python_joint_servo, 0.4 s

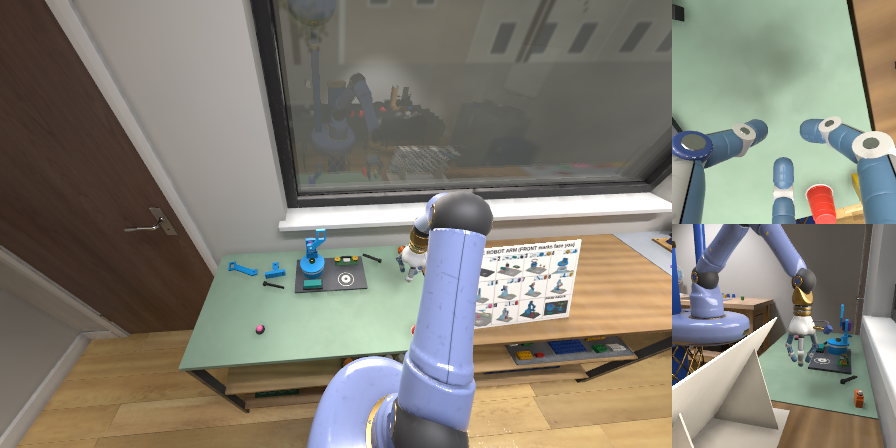R joints 20 43 -1 97 1 40 120, 525 -178 900, 1 -1 -100, -78 -62 0, 32, tips 0 -24 147, 21 12 146, -21 12 146. Torso joints 591. Base. Camera 24 144 1623, 75 -6 -66, -8 -100 0
arm.servo_j([0.350, 0.746, -0.018, 1.689, 0.012, 0.689, 2.098])
arm.gripper.move(0.032)
arm.move_thumb(0.000, -0.024, 0.147)
arm.move_index(0.021, 0.012, 0.146)
arm.move_middle(-0.021, 0.012, 0.146)
torso.move(0.591)
base.move(0.000, 0.000, 0.000)

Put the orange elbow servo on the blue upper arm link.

arm.servo_j([0.448, 0.730, -0.052, 1.642, 0.315, 0.607, 2.381])
